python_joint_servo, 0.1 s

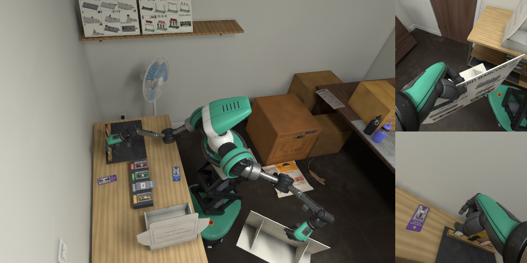R joints 52 20 -8 92 3 -85 21, 669 -313 200, 24 -11 -97, 92 -30 26, 13, tips 15 27 125, 15 66 125, 6 44 75, -10 40 66, -21 39 60. L joints -60 33 111 82 102 -115 -14, -16 625 227, 4 -56 -83, -83 -47 28, 0, tips 16 -39 124, 22 -51 126, 5 -51 125, -12 -49 122, -27 -48 109. Torso joints 225. Base. Camera 771 893 1553, -37 -60 -71, -88 46 7
right.servo_j([0.903, 0.341, -0.143, 1.609, 0.053, -1.480, 0.364])
right.gripper.move(0.013)
right.move_thumb(0.015, 0.027, 0.125)
right.move_index(0.015, 0.066, 0.125)
right.move_middle(0.006, 0.044, 0.075)
right.move_ring(-0.010, 0.040, 0.066)
right.move_little(-0.021, 0.039, 0.060)
left.servo_j([-1.043, 0.569, 1.945, 1.436, 1.776, -1.999, -0.253])
left.gripper.move(0.000)
left.move_thumb(0.016, -0.039, 0.124)
left.move_index(0.022, -0.051, 0.126)
left.move_middle(0.005, -0.051, 0.125)
left.move_ring(-0.012, -0.049, 0.122)
left.move_little(-0.027, -0.048, 0.109)
torso.move(0.225)
base.move(0.000, 0.000, 0.000)

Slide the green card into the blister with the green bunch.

right.servo_j([1.026, 0.412, -0.065, 1.376, 0.215, -1.477, 0.191])
right.move_index(0.015, 0.067, 0.125)
right.move_little(-0.021, 0.040, 0.060)
left.servo_j([-1.045, 0.570, 1.945, 1.436, 1.775, -1.999, -0.252])
left.move_thumb(0.019, -0.067, 0.111)
left.move_index(0.019, -0.031, 0.116)
left.move_middle(0.004, -0.049, 0.124)
left.move_ring(-0.011, -0.045, 0.119)
